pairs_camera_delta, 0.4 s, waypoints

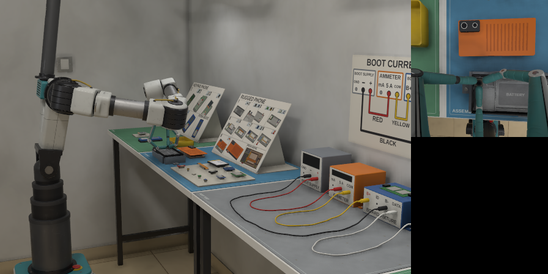R -162 66 2315, 22 92 32, -9 35 -93, 13, tips 0 -13 166, 12 7 168, -11 6 167. Base. Camera 518, 0 -98 -19

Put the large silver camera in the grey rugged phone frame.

position x=+0 y=+0 z=+0 grip=+2 thumb thumb_x=+0 thumb_y=-1 thumb_z=+0 index index_x=+1 index_y=+1 index_z=+0 middle middle_x=-1 middle_y=-1 middle_z=+0 | base forward=+0 left=+0 turn_left=+0.0
